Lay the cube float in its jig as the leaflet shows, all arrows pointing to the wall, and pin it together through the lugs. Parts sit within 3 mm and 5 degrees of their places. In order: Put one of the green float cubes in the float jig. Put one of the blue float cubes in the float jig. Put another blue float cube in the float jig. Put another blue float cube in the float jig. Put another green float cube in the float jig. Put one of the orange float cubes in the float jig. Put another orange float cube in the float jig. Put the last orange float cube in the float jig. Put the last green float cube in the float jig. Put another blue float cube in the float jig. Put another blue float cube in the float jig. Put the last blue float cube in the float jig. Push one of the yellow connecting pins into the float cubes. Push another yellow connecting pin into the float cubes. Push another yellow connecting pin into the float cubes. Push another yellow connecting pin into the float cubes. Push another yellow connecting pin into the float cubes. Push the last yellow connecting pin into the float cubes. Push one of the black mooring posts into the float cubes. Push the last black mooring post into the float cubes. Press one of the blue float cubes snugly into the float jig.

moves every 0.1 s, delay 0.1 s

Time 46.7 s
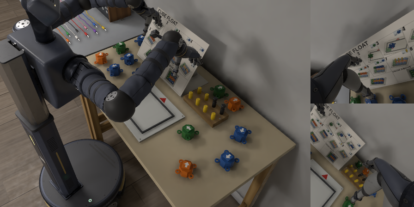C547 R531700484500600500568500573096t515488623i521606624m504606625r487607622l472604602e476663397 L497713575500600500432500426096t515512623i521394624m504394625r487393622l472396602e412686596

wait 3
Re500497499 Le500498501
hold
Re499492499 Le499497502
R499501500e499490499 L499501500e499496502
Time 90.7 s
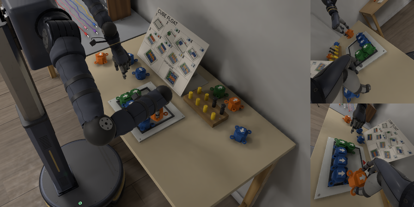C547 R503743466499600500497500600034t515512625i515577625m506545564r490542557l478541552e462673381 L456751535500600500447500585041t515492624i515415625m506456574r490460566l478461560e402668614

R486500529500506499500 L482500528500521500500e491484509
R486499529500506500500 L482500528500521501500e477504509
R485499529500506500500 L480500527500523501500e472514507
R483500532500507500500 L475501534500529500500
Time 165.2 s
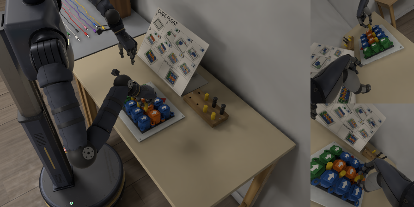C547 R491744473501600503582498557012t515534624i523561625m506560625r490543556l478542551e443706382 L465741549500600500426500568041t515492625i515415625m506457574r490460566l479461560e401668625

R499514500t501511496m500495498
R500511500t501512496m500494498
R500511500i499494498
R500512500
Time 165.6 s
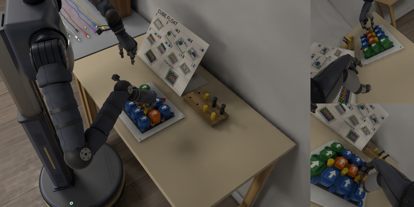C547 R491750473501600503582497557011t515535624i523561625m506560625r490543556l478542551e440707382 L465741549500600500426500568041t515492625i515415625m506457574r490460566l479461560e401668625

R500510500t501512496
R500507500
hold
hold
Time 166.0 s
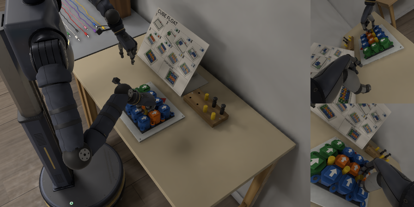C547 R491754473501600503582497557011t515534624i523561625m506560625r490543556l478542551e439708383 L465741548500600500426500568041t515492625i515415625m506457574r490460566l479461560e401668625

Rt501509498i500495499m500496499
R500500500t500503499i500498499m500498499
R500499500t500499500i500501500m500501500
R500498500t500498500i499503500m500502500
R500495501498500500500t500497500i500504500m500504500
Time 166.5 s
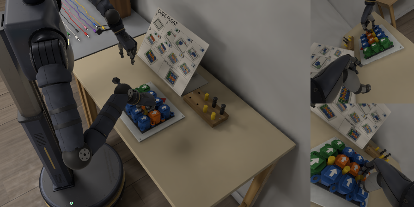C547 R491754473501600503582497557013t515533624i524561625m506560625r490543556l478542551e439708383 L465741548500600500426500568041t515492625i515415625m506457574r490460566l479461560e401668625

R501491501497500501500t500496500i500504500m500504500
R501487501498500501500t500494500i500505500m500507500r500498504l500499504
R503485500499501500500t500495500r500499504l500499503
R513489501499503500500t500496500r500498507l501498506
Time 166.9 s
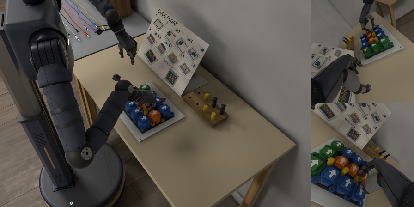C547 R491750473500600500582500557022t515529624i524566625m506566625r490542556l478541551e441709384 L465741549500600500426500568041t515492625i515415625m506457574r490460566l479461560e401668625

R525496503500505500500l501500503
R540500506500509500500r500500504l500500503
R552500507500511500500r500500502l500500502
R558499508500512500500r500500502
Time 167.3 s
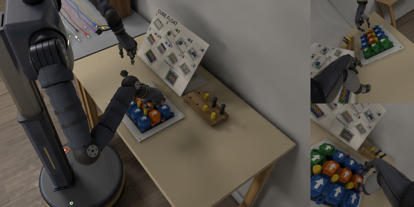C547 R501748474500600500587500550029t515525624i523569625m506569625r490541563l478540557e446711389 L465741548500600500426500568041t515492625i515415625m506457574r490460566l479461560e401668625

R559499508500513500500
R559500507500513499500r500500502l501500501
R559500507500513499500
R559500507500513499500e531495536
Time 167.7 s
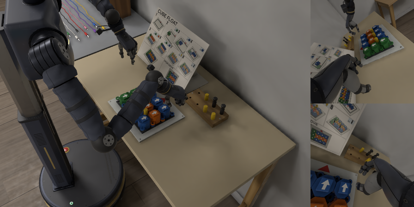C547 R527748478499600500594501533029t515525624i523569625m506569625r490541565l478540558e458714405 L465741549500600500426500568041t515492625i515415625m506457574r490460566l479461560e401668625

R559500508500512499500l500499501
R554501507500511499500
R545503506500510499500
R529503503500507499500
